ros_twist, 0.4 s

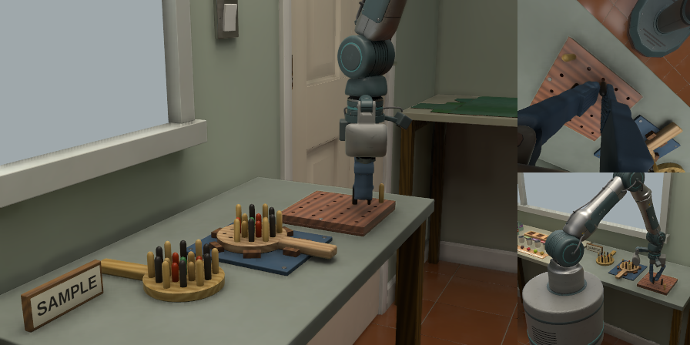R 485 -264 877, 0 -1 -100, -25 97 -1, 8. Base. Camera 235 839 1200, 37 -90 -25, -93 -38 -2

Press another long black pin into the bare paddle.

twist: {linear: {x: 0.069, y: 0.086, z: 0.087}, angular: {x: 0.02, y: 0.00, z: 0.06}}
gripper: {position: 0.000}
cmd_vel: {linear: {x: 0.000, y: 0.000}, angular: {z: 0.000}}
